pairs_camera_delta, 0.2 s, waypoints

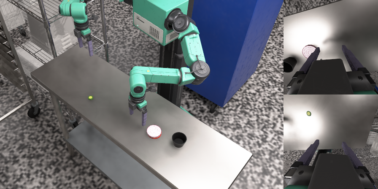R -287 -232 1523, -1 67 74, -66 -56 50, 80. L -20 110 1402, -1 67 74, -66 -56 50, 77. Camera 1164, 1 -67 -74

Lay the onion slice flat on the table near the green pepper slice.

R: position x=+0 y=+0 z=+0 rotation rx=+0.0 ry=+0.0 rz=+0.1 | L: position x=+42 y=+22 z=-18 rotation rx=-0.1 ry=+0.2 rz=-0.3
